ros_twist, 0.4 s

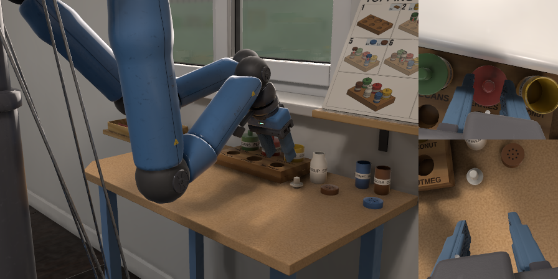R 497 -178 120, 47 1 -88, 2 -100 0, 48. L 693 17 115, 47 0 -88, 0 -100 0, 34. Base. Camera -406 -889 447, 66 70 -25, 73 -69 -1

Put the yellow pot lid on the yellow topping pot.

right_twist: {linear: {x: 0.000, y: 0.000, z: 0.000}, angular: {x: 0.00, y: 0.00, z: 0.00}}
right_gripper: {position: 0.048}
left_twist: {linear: {x: -0.104, y: 0.137, z: 0.015}, angular: {x: 0.00, y: -0.01, z: -0.01}}
left_gripper: {position: 0.034}
cmd_vel: {linear: {x: 0.000, y: 0.000}, angular: {z: 0.000}}
